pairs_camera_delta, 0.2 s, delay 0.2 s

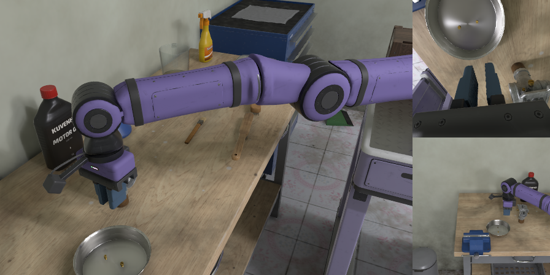R -180 113 698, 0 84 54, -87 -27 42, 15. Camera 622, -1 -84 -55

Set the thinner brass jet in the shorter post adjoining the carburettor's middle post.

position x=+0 y=+7 z=+2
